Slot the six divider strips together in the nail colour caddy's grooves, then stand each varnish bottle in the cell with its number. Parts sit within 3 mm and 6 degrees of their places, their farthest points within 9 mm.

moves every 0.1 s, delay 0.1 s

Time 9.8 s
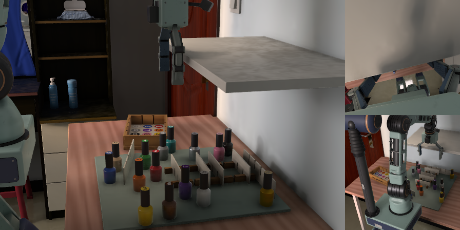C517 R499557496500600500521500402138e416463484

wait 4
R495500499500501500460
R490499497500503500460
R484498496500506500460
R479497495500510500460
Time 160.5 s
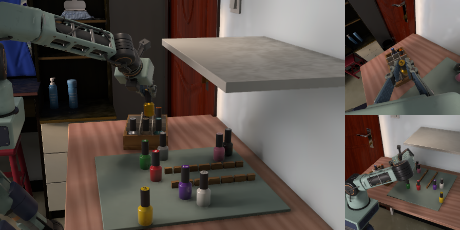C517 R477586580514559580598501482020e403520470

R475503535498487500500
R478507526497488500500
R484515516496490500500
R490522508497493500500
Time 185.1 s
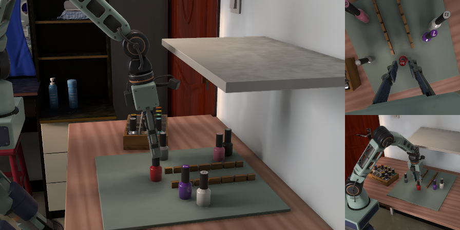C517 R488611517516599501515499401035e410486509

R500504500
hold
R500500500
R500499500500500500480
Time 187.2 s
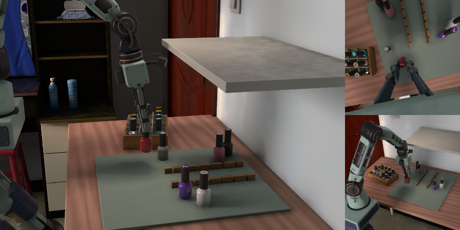C517 R479597542517598503527498404020e399475522

R491482549501491502500
R493481550500491502500
R497481551500491502500
R499482551500491502500
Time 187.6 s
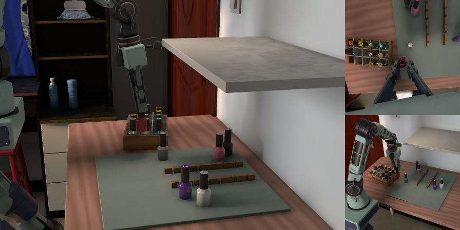C517 R476589564514599504540498408020e399473530

R502486551500491501500e516505506
R505488553501490500500
R508491553502490499500
R509494554502491498500
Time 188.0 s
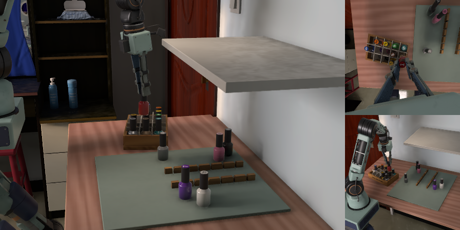C517 R478583590513599507554499416020e407476534

R510496554502491498500
R512496555502490498500
R513495552501491498500
R513496549501491498500e529518519
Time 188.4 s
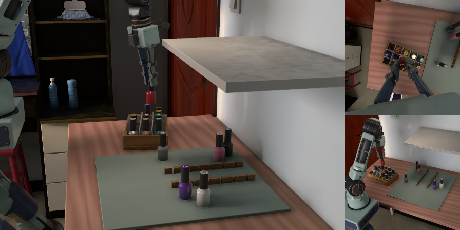C517 R483582610514599510564499423020e419482542

R511501541501492499500
R509510529501494500500
R506522520500495500500
R504531512500497500500
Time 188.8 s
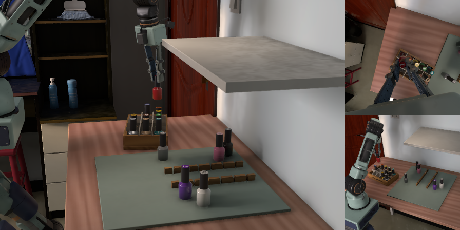C517 R487586624512599511571499430020e430490549

R502529506
R500521502
R500510499
hold
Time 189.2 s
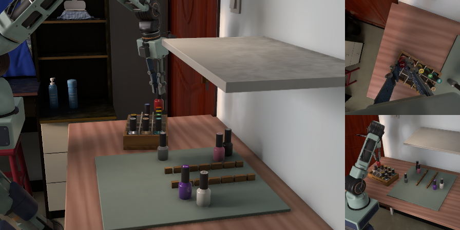C517 R488596626513599511572499431020e433494551

hold
hold
R499504500
R499509500
R500515500
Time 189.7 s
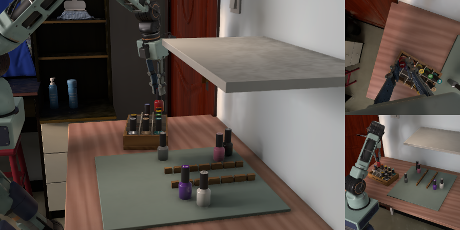C517 R487597626512599511572499431020e434494551

R501520500
R500522500
R500520500e508509500
R500516499
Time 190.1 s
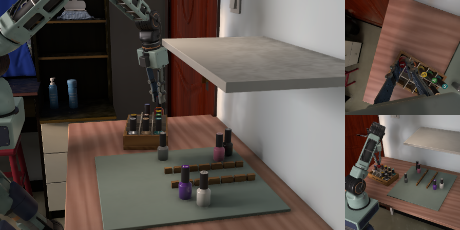C517 R487606626512599511572499431020e437498553

R500512500
R500507500
R500505500500500500510
R500502500500500500507
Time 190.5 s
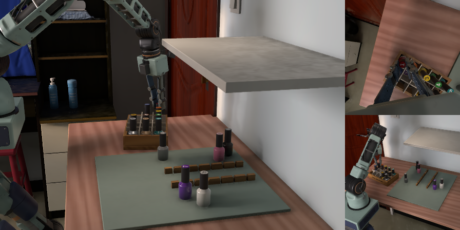C517 R488610626513599511572499431020e438499553

hold
hold
hold
hold
R500493500
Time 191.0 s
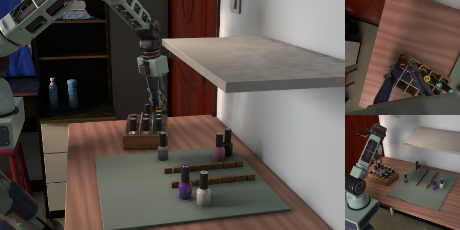C517 R488611626513599511572499431027e438499553

R500486500
R500481498
R500481494500500500508
R501484482501502500500
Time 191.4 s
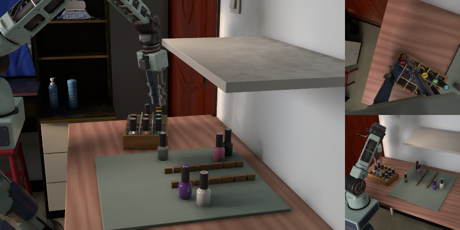C517 R488603625513599511572499431029e435496551

R502489469501505499500
R503493457501507499500
R503495451501508499500e482485471
R503497447501508499500e481486470
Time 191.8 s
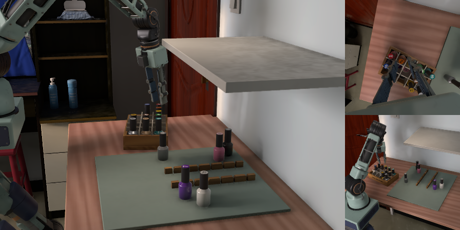C517 R488600607516598512565499424035e428489541

R502499448501508498500e480487474
R501500450501508498500
R501500447502509498500
R502500448502510498500
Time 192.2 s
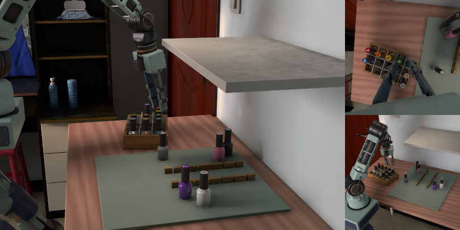C517 R489600585520597512555499416035e418483530

R503501449501510498500
R503501448501510498500
R504501449501509498500
R506500449500509498500
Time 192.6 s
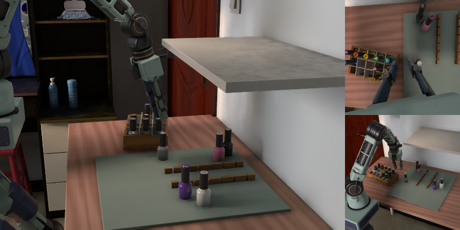C517 R490600562525596512542500409035e410480522

R507501449500510499500e490500483
R509500449500510499500e493503482
R511500448500510499500e494504483
R511500449499509499500e497505484
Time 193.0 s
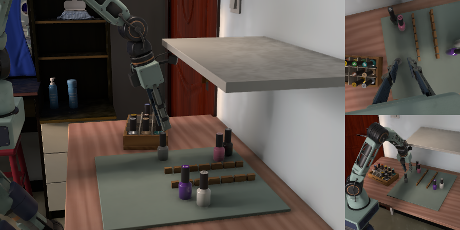C517 R494600540528596508528500404035e406481514

R512500450499509499500e498506485
R512501450500509499500
R512501450500509499500
R513500449500508499500
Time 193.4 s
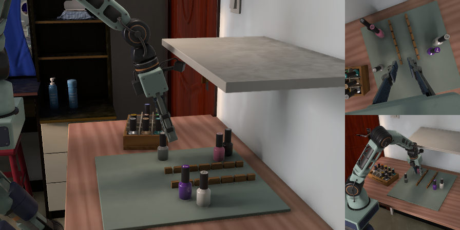C517 R499600518530595504515500401035e406484507

R512501451500508498500
R512503451499507498500
R510505457499506498500
R508507470499505499500
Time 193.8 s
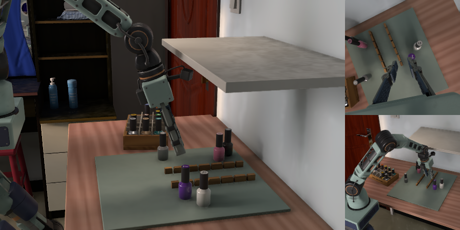C517 R504601497533595501505500400035e407489499

R505507483500503499500
R503504494
hold
hold
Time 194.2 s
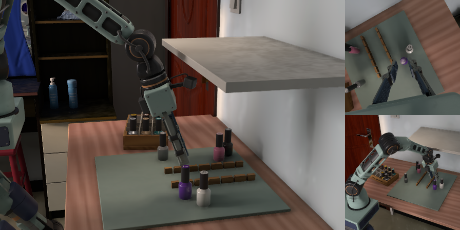C517 R505603492533594501502500400035e408491497

hold
R501507500e503503498
R503514500499500500500e507506496
R504517500
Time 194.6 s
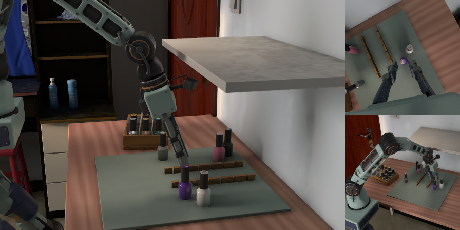C517 R506607492533594500502499400035e409493497

R503517501
R502513500
R502508500
R501504500
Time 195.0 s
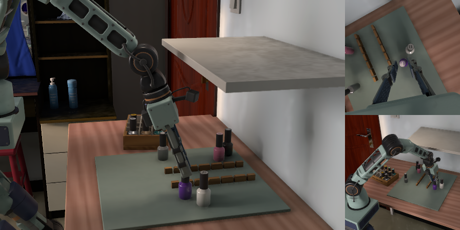C517 R507612493533594500502499400035e412495496

hold
hold
R500500500500501500480
hold
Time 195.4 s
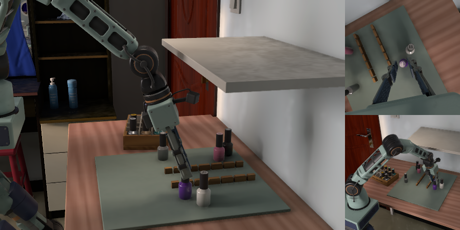C517 R507613493533594499502499400035e413495496

R500500500500500500500
hold
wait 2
R500500500500500500492
hold
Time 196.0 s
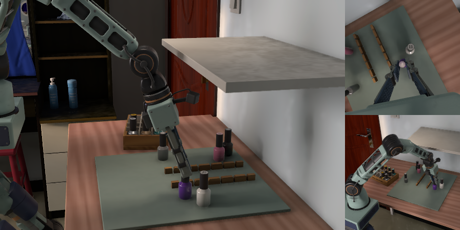C517 R507613493533594499502499400020e413495496

hold
hold
hold
R500493500
R500486500
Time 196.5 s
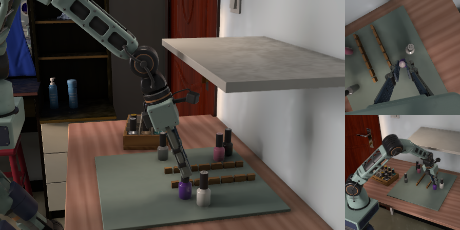C517 R507611493533594499502499400020e412495496

R499482502
R497483506
R490486516500500501500
R482489528500500502500
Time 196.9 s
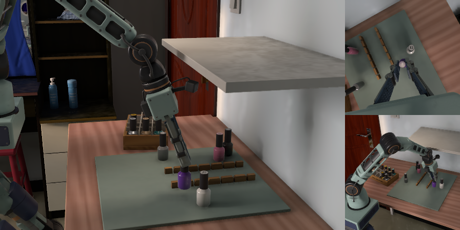C517 R504604497533594499501499400020e409490499

R478493537500499503500
R475495542500499504500
R473497544500500505500e491485523
R472497546500500506500e492486522
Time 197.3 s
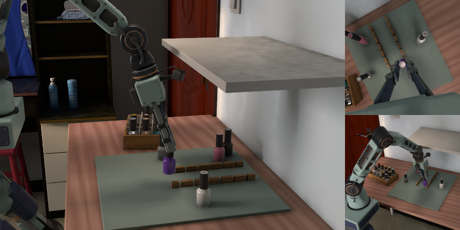C517 R493602516527596499502498400020e405482510

R473498544501500506500
R473498545501499506500
R473498545500499507500
R474498545500500507500
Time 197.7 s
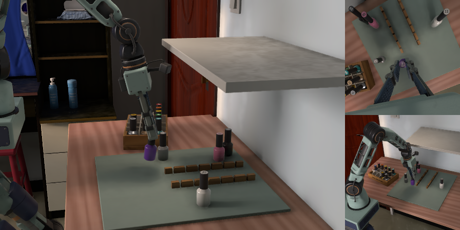C517 R482601533520598499503498400020e402477520

R475498545500500507500
R475497545500499506500
R476496546501500506500e498496515
R477496546501500505500e500498512
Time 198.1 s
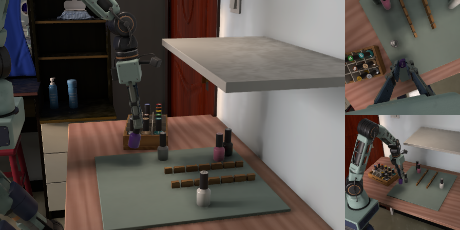C517 R471600553511599499503498400020e401474529

R478494547500500505500
R480493547500500504500
R483493547
R485492547501499501500
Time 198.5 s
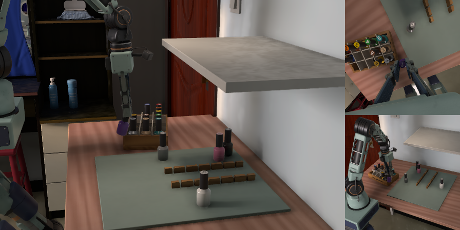C517 R462597576506600498503498400020e401473536

R488491548501499500500
R493492547501500498500
R501493546501500496500e511504513
R508494545501500494500e514506513
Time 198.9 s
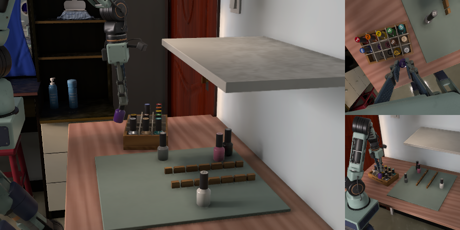C517 R460594594509600499503498400020e404474543

R517497541501500491500e514506516
R524499538501501488500e513506519
R528502532501501487500
R529504526501500487500
